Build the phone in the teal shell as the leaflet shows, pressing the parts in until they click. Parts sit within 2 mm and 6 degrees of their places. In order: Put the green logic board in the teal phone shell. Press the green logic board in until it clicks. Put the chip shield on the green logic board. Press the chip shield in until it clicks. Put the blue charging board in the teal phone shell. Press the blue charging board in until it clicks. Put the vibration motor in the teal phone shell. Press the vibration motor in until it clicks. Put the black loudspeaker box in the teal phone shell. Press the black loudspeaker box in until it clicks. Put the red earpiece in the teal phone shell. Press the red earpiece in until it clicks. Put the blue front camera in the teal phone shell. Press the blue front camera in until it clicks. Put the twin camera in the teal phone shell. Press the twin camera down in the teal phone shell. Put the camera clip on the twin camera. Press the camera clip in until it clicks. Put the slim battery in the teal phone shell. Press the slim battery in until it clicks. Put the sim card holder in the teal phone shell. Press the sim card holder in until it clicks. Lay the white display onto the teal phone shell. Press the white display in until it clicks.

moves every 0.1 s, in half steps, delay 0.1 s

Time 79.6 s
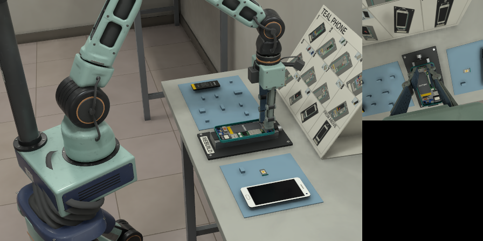C532 R546700562500600500521500402027e471584553

R500500500500500500510
R500500500500500500505
hold
hold
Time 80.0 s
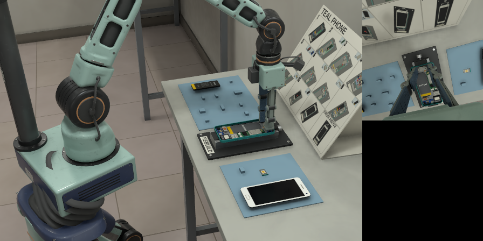C532 R546700562500600500521500402032e471584553

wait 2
R500496500
R499494499500500500467
R497498500
R497506500
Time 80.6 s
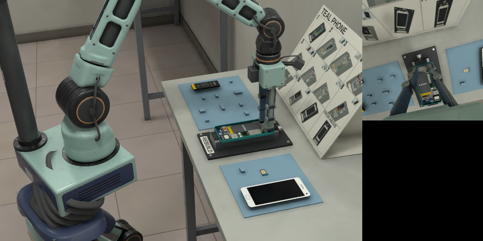C532 R546700561500600500521500402020e471584553

R497506500
R499504499
R500506500
R500510500e504506510
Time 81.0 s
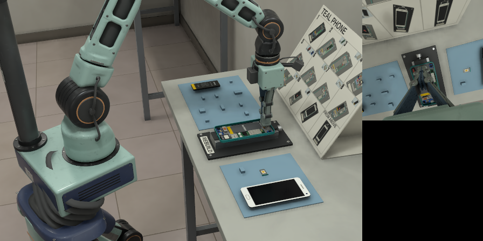C532 R545701561501600500521500402000e471584553

R500510500
R500510500
R499512501
R499514501
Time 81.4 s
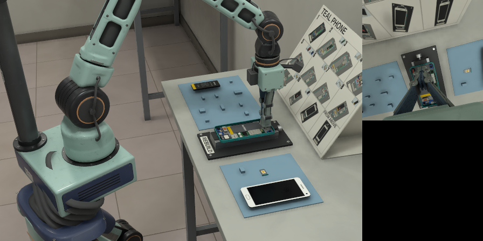C532 R545702561501600500521500402000e471584554

hold
R500514500500500503500
hold
hold
R497494506
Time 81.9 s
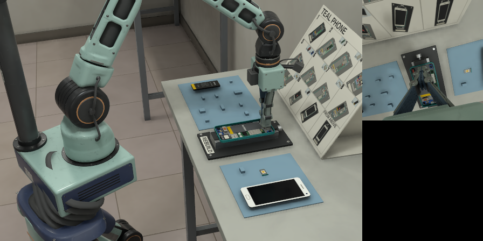C532 R545702561500600500521500402000e471585554

R491476514500500500540
R477464543500500500500
R461462572
R453476590
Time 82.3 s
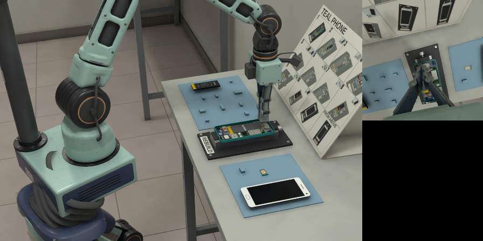C532 R543697566500600501521501402006e468583554

R452488595
R450498596
R449502595
R449504595
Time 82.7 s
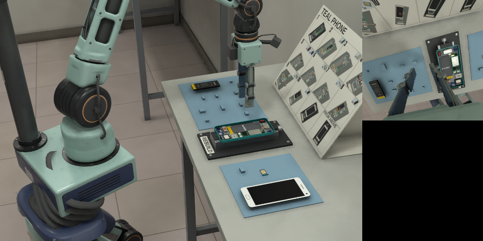C532 R533694586500600500521500402046e461581559

R450508596
R452510595
R452512592
R450516593
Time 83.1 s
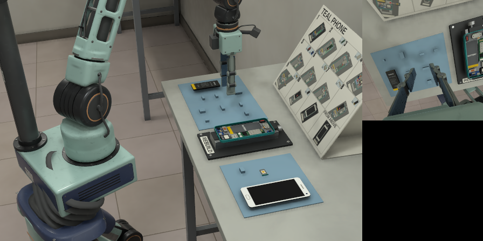C532 R522695607500600499521499402046e457582566

R450518593
R455522586
R461524575503500500500
R473524553
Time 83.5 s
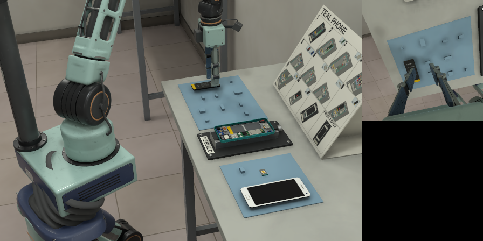C532 R510700629500600499521499402046e455587577

R485520528
R494510511
hold
R500500500
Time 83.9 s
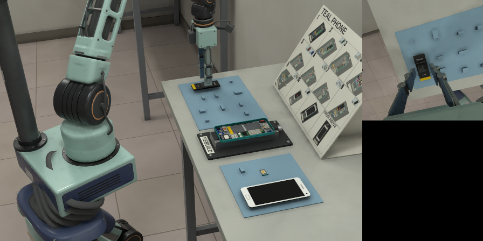C532 R507703635500600500521500402046e455589579

hold
hold
hold
R500508500
R499516501
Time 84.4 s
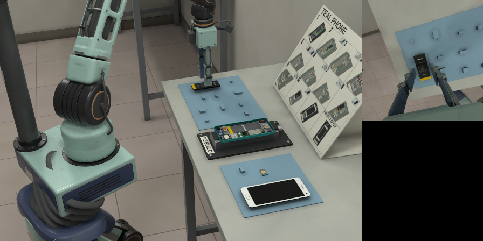C532 R507703635500600500521500402046e455589579

R499518501
R500514500
R501508499
R500506500
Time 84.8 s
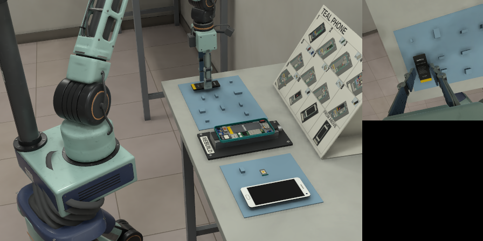C532 R507707635500600500521500402046e456590580

hold
hold
hold
R499500499500500500488
hold
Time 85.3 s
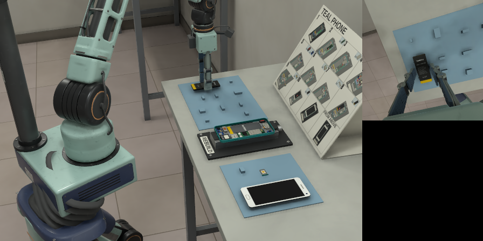C532 R507707635500600500521500402046e456590581

R500500500
hold
hold
R500500500500500500496
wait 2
R503480492
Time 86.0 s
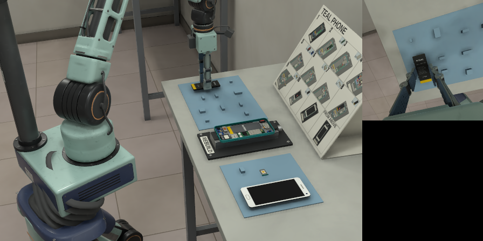C532 R507707635500600500521500402037e456590581

R508462476
R517456445
R528462416
R534470399
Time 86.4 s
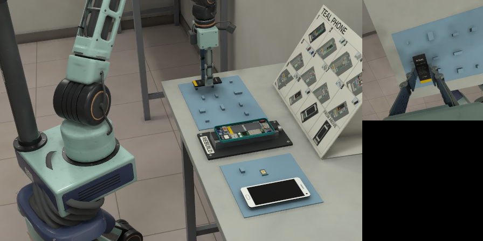C532 R509701629500600500521500402037e455586575

R536478395
R535488396
R535492394
R536496392
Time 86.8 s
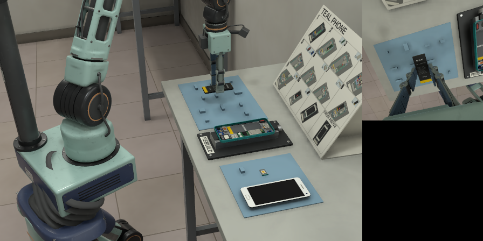C532 R517696603500600501521501402037e454579560

R536498392
R535500394
R535504394
R534508402
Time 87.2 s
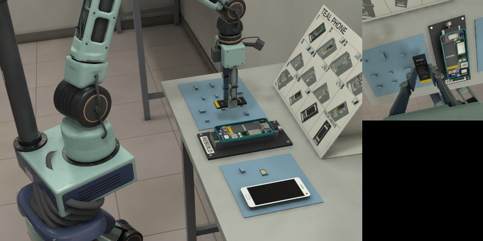C532 R525696580500600501521501402037e456577552

R530510412
R520512437e511504498
R513512464e507504504
R505508485496500498500e506502503
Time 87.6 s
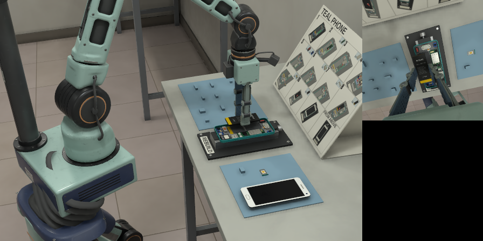C532 R530698564500600502521502402037e459578550

hold
hold
hold
hold
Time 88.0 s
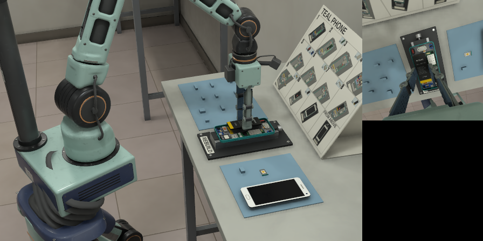C532 R530699562500600500521500402037e459578551

R500502500
R500506500500498500500
R499506501
R499504501
R500504500
